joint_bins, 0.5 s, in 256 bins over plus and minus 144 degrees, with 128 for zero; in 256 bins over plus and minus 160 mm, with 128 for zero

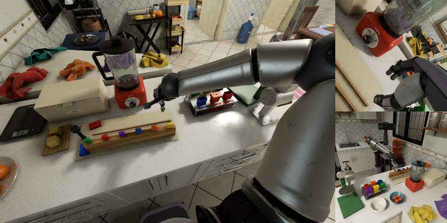R joints 148 33 31 119 -96 -38 74, 501 -99 144, 0 0 -100, 100 10 0, 43, tips 13 12 105, 20 67 105, 5 67 105, -9 34 55. Torso joints 805. Base. Head -16 50. Camera 124 -23 563, 61 -18 -77, -28 -96 0

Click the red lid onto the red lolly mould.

120 111 138 120 130 125 138 134 128 128 128 128 128 128 128 128 128 128 128 128 128 128 128 128 128 128
